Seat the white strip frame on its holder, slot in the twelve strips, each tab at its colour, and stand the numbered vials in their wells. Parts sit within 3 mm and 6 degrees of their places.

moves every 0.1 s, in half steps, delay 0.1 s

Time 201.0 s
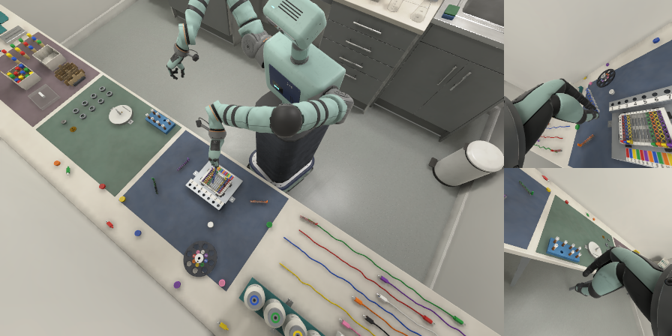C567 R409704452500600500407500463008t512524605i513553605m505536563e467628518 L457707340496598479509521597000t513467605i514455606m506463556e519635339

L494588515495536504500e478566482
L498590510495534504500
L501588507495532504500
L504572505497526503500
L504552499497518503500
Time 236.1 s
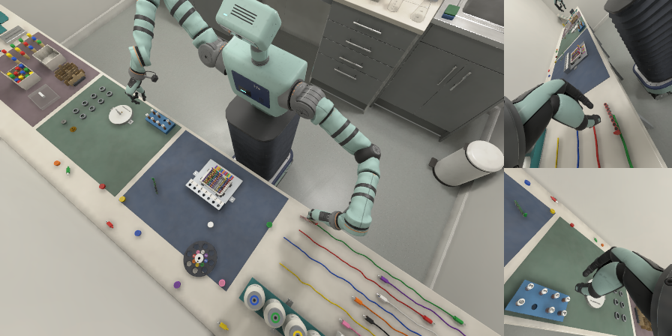C567 R369703417500600500420500440008t512524605i513553605m505536563e408628496 L558733288498600500594502465008t513475604i513446606m505463563e606700344

L515512496500508497500e492502491
hold
L500500503499502498500
L498498501
hold
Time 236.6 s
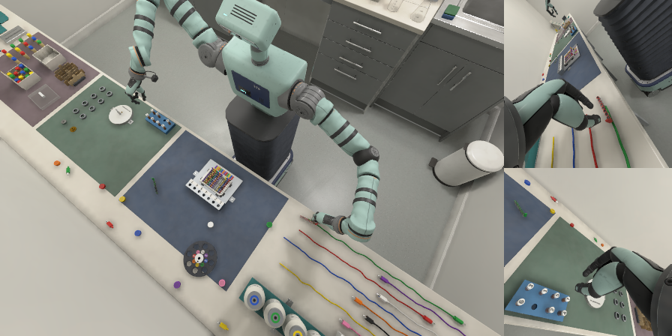C567 R369703417500600500420500440008t512524605i513553605m505536563e408628496 L561736287500600500591500459008t513475604i513446606m505463563e604700342

hold
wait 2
L498496504
L497496505
hold
hold
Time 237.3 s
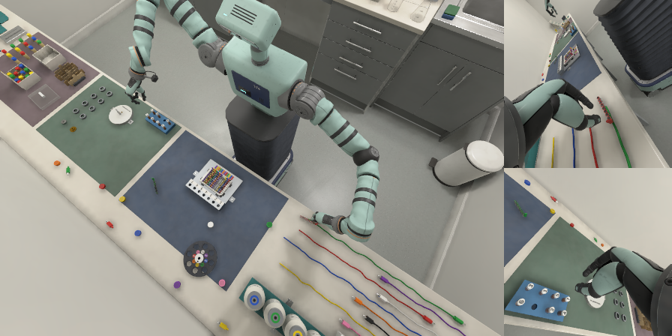C567 R369703417500600500420500440008t512524605i513553605m505536563e408628496 L561735287500600500591500459008t513475604i513446606m505463563e604700342

hold
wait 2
L506504498
L511514494
L509532495
L504550499
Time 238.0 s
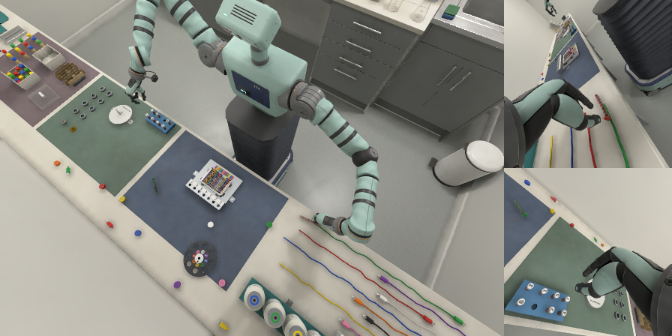C567 R369703417500600500420500440008t512524605i513553605m505536563e408628496 L562738286500600500591500459008t513475604i513446606m505463563e603701342

L501546502
L500530503
L500514503
L501502502
L500498503
